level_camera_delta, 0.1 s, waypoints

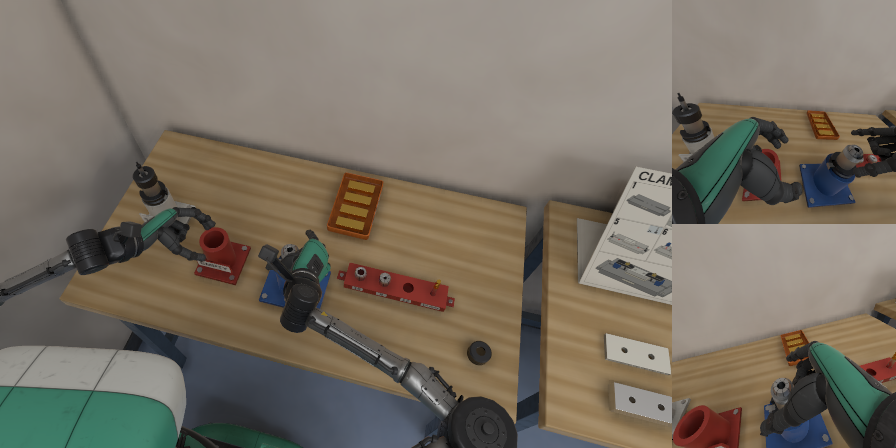R -88 848 459, -51 70 50, 69 -1 72, 67, tips 15 -8 124, 15 104 124, 7 43 73, -10 41 62, -22 39 56. L -267 822 468, 71 70 -4, -5 0 -100, 62, tips 15 -9 124, 24 -85 125, 6 -85 125, -10 -40 66, -21 -40 60. Base. Camera 1046, 1 85 53, 100 -1 0

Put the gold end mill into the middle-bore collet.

R500499500499500500503t500497499i500501500m500500500r500500501l500500502 L500500500500500500501t500500500i500500500m500500500r500500500l500500499 B499500499
